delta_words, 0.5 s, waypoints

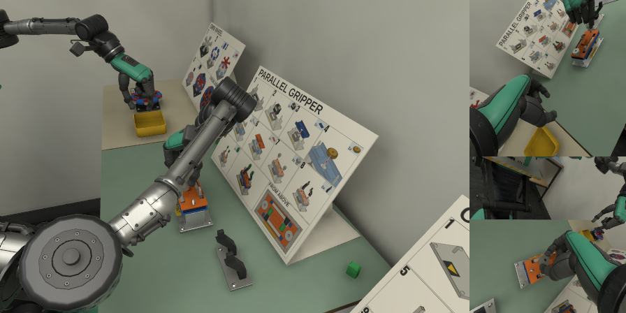R -100 403 529, -1 100 0, -88 -1 47, 10, tips 15 30 124, 16 64 125, 6 45 63, -10 42 56, -22 42 51. L -255 360 801, 1 100 0, -98 1 19, 20, tips 15 -22 124, 15 -71 125, 6 -43 74, -9 -40 66, -21 -39 59. Base. Camera 1342, 1 55 84, 100 -2 0

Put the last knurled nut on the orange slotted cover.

R right 16 down 9 near 14 ccw 2 close 10t501513497i502489496m500500500r500500500l500500500 L right 0 close 1t500500500i500500500m500500499r500500499l500500500 B500500500
